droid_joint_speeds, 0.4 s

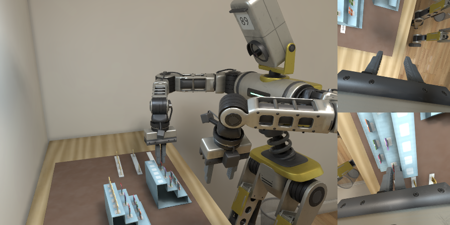R joints 90 34 -95 98 -91 85 -16, 451 -119 111, 1 0 -100, 99 -15 1, 7. L joints 112 57 -106 94 -60 85 -65, 444 243 220, -9 -33 -94, -98 18 3, 52. Torso joints 430. Base. Camera 856 816 605, -41 -86 -29, -90 43 -2

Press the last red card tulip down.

[0.01, 0.02, 0.01, 0.08, 0.01, 0.02, 0.06, 0.92, 0.00, 0.00, 0.00, 0.00, 0.00, 0.00, 0.00, 0.52, 0.000, 0.000, 0.000, 0.000]
